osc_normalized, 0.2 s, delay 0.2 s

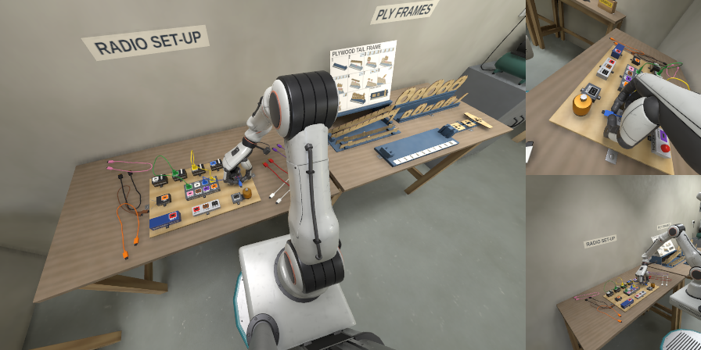R 484 132 17, -22 -3 -98, -10 99 -1, 0, tips 26 51 154, 26 81 157, 9 63 95, -14 59 85, -30 57 77. Base. Camera 11 138 715, 57 -14 -81, -25 -97 0

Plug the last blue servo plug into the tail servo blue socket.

[-0.004, -0.002, -0.013, 0.000, 0.000, 0.000, 1.00, 0.000, 0.000, 0.000, 0.000, 0.000, 0.000, 0.000, 0.000, 0.000, 0.000, 0.000, 0.000, 0.000, 0.000, 0.000, 0.000, 0.000, 0.000]
